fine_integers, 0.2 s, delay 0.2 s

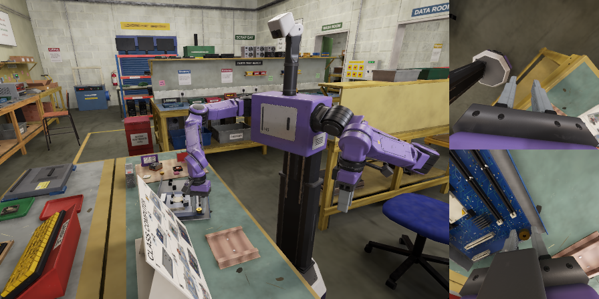R 549 -52 30, 0 0 -100, -61 79 0, 30. L 329 420 175, 0 0 -100, 99 17 0, 33. Base. Camera 1037 675 599, -62 -71 -34, -75 66 -2
54910,-5209,3043,-10071,29754,-38,2964,32935,41990,17543,20224,24009,-21,3278,0,0,0

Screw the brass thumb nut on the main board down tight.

54901,-5191,3104,2534,31322,-29,1798,32926,41977,17550,20224,24009,-18,3278,-1,0,-1
